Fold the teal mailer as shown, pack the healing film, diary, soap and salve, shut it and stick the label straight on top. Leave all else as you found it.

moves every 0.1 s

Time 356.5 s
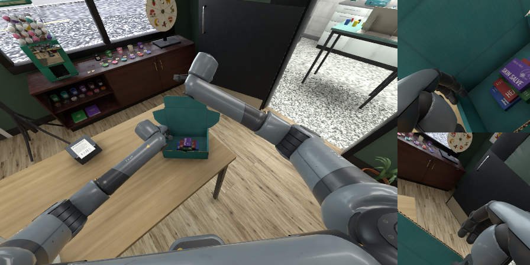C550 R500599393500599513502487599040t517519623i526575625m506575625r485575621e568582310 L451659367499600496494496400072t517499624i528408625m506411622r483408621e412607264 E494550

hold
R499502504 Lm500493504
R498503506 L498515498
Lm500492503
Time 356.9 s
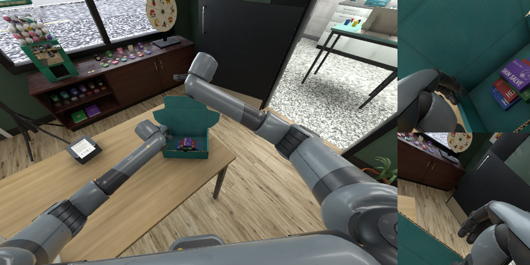C550 R500599394500599513502487599040t517519623i526575625m506575625r485575621e567582310 L451659368499600496494496400073t517499624i528408625m506411624r483408621e412607265 E494550

hold
Lm500491503
Lm500490503
R499503504t500502500i500497500m500497500r500497500
R500508505t500505500i500495500m500495500r500495500 Lm500489502
R500514506i500495500m500495500r500495500 Lm500489502
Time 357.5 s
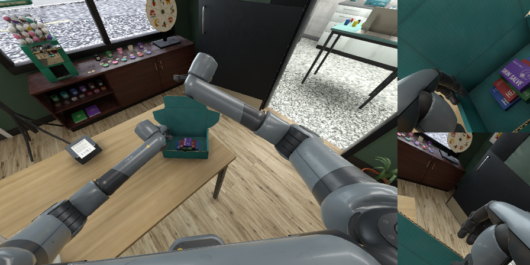C550 R500599395500599513502487599035t517521623i526572625m506572625r485572621e567582310 L451659368499600496494496400073t517499624i528408625m506410624r483408621e412607265 E494550

R499520507499500500500t500504500i500495500m500495500r500495500 Lm500488502
R499524508t500503500i500495500m500495500r500495500
R499522508499499500500t500503500i500495500m500495500r500495500 Lm500488502
R499517507t500503500i500495500m500495500r500495500e501501500 Lm500487502
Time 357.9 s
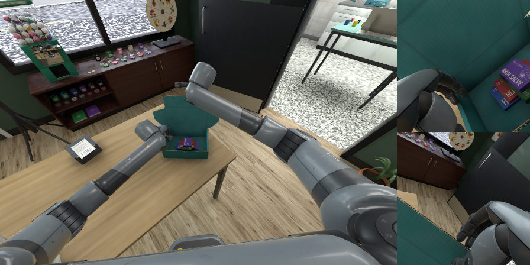C550 R500608396500599512502488599024t517525623i525566625m506566625r486566621e567585309 L451659368499600496494496400073t517499624i528408625m506410624r483408621e412607265 E494550

R500511506499500500500t500504500i500495500m500495500r500495500
Rt500504500i500495500m500495500r500495500 Lm500486502
Rt500504500i499495500m500495500r500495500
Rt500504500i499495500m500495500r500495500 Lm500485502
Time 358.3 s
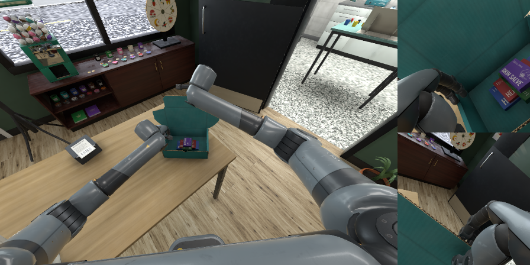C550 R500610397500599512502488599013t517530623i525560625m506560625r486560621e567584309 L451659368499600496494496400073t517499624i528408625m506410625r483408621e412607265 E494550

Rt500504500i499494500m500495500r500495500 Lm500485501
Rt500504500i499494500m500494500r500495500
R499503504t500504500i500495500m500495500r500495500 Lm500485501
Rt500504500 Lm500485501
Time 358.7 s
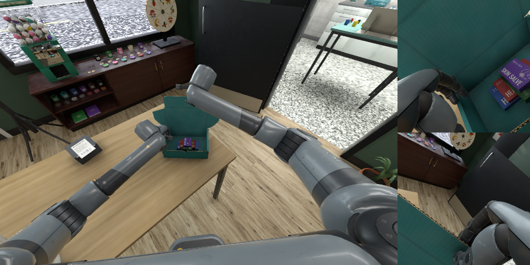C550 R500609397500599512502488599003t517534623i524554625m506554625r487554621e567584310 L451659368499600496494496400073t517499624i528408625m506409625r483408621e412607265 E494550

Rt500505500
Rt501511497i499492497m500496498r500495500 Lm500484501
R499503504500500500500t502522491i499486494m500493496r500496498
R499503504501500500500t504530485i498481491m500490495r501494497
R499503501505500500500m500491495r501493497 Lm500484501
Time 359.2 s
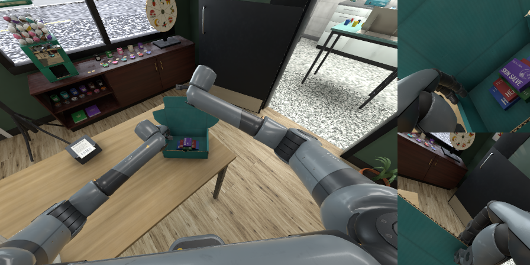C550 R500610396500599513502487599000t517537623i524551625m506551625r487552621e567585309 L451659367499600496494496400073t517499624i528408625m506409625r483408621e412607265 E494550

R499503498509500500500t505530486i498481491m500490495r500495497
R499504496513500499500r500494497 Lm500483501
R499506494517501499500
R499506493519501500500
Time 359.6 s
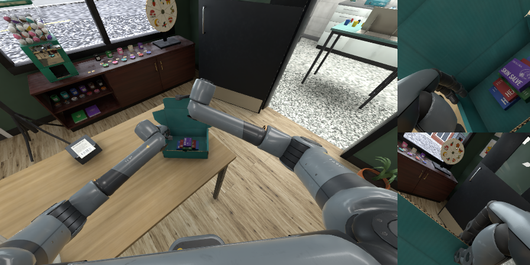C550 R500609394501595532502468595000t517537623i524550625m506551625r487552621e572589305 L451659367499600496494496400074t517499624i528408625m506409625r483408621e412607265 E494550

R499507493519500500500
R499508495519500500500 Lm500483500
R499508497519500500500
R499509499520500499500e507508490
